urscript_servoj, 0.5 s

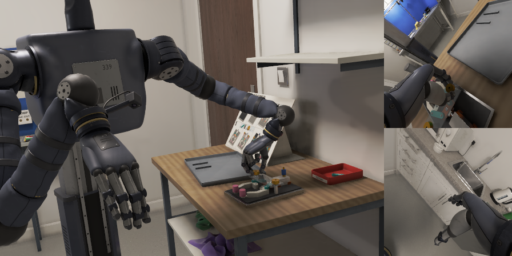R joints 27 13 -25 130 8 -115 30, 469 -133 262, 0 0 -100, 100 0 0, 96, tips 15 -12 123, 21 106 124, 4 106 125, -13 107 122, -28 104 102. L joints -55 52 40 93 81 -105 -157, 96 555 67, 0 0 -100, 69 72 0, 17, tips 16 -30 124, 24 -62 125, 6 -62 125, -10 -43 56, -22 -42 51. Torso joints 796. Base. Camera 1059 -403 524, -79 57 -20, 60 80 -9
servoj([0.4687, 0.2300, -0.4306, 2.2705, 0.1443, -2.0079, 0.5294]) # right
rq_move(0) # right
set_thumb([0.015, -0.012, 0.123]) # right
set_index([0.021, 0.106, 0.124]) # right
set_middle([0.004, 0.106, 0.125]) # right
set_ring([-0.013, 0.107, 0.122]) # right
set_little([-0.028, 0.104, 0.102]) # right
servoj([-0.9643, 0.8989, 0.6957, 1.6171, 1.4221, -1.8304, -2.7359]) # left
rq_move(211) # left
set_thumb([0.016, -0.030, 0.124]) # left
set_index([0.024, -0.062, 0.125]) # left
set_middle([0.006, -0.062, 0.125]) # left
set_ring([-0.010, -0.043, 0.056]) # left
set_little([-0.022, -0.042, 0.051]) # left
set_torso([0.796])
set_base([0.000, 0.000, 0.0000])

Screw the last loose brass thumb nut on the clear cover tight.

servoj([-0.9735, 0.9152, 0.6812, 1.6410, 1.3977, -1.8319, -2.7778]) # left
rq_move(194) # left
set_thumb([0.016, -0.026, 0.124]) # left
set_index([0.024, -0.066, 0.125]) # left
set_middle([0.006, -0.066, 0.126]) # left
